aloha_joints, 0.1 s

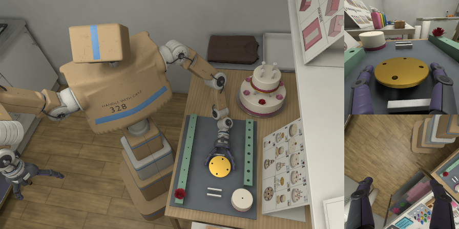R joints -7 146 16 102 -76 54 31, 307 -433 486, 0 0 -100, 0 100 0, 126, tips 0 -74 146, 0 74 147. L joints 16 41 -77 56 34 36 148, 406 275 24, 72 -64 -25, -66 -75 1, 126, tips 0 74 146, 0 -74 147. Torso joints 575. Base. Camera 863 -104 1322, -55 20 -81, 48 87 -11
[0.275, 0.721, -1.352, 0.970, 0.588, 0.621, 2.582, 1.00, 0.000, 0.074, 0.146, 0.000, -0.074, 0.147, -0.123, 2.550, 0.276, 1.777, -1.322, 0.945, 0.549, 1.00, 0.000, -0.074, 0.146, 0.000, 0.074, 0.147, 0.575, 0.000, 0.000, 0.000]

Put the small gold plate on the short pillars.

[0.275, 0.722, -1.352, 0.971, 0.588, 0.620, 2.581, 0.86, 0.000, 0.063, 0.146, 0.000, -0.062, 0.146, -0.123, 2.550, 0.276, 1.777, -1.322, 0.945, 0.549, 1.00, 0.000, -0.074, 0.146, 0.000, 0.074, 0.147, 0.575, 0.000, 0.000, 0.000]
